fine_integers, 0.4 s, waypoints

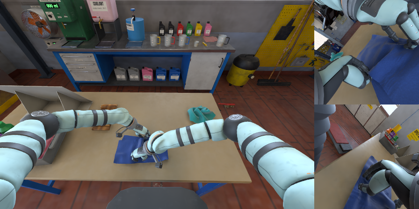R 305 88 863, 0 0 -100, 4 100 0, 20, tips 13 24 103, 18 55 104, 4 58 105. L 430 84 862, 0 1 -100, 8 100 1, 2, tips 14 -36 100, 17 -49 103, 4 -52 103. Base. Head 0 45. Camera 85 0 1505, 69 0 -72, 0 -100 0
30518,8775,86253,-580,-31387,-56,1979,1306,2424,10344,1761,5521,10413,351,5804,10453,42951,8370,86218,1320,31377,88,151,1398,-3636,10015,1728,-4931,10328,352,-5163,10344,0,0,0,15,7848

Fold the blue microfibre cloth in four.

30548,8774,86085,-580,-31395,96,3815,1296,1375,10514,1748,6620,10589,351,6391,10564,42926,8436,86110,1331,31452,-32,0,1361,-3624,10132,1735,-4542,10258,352,-4979,10400,3,-77,0,11,7848
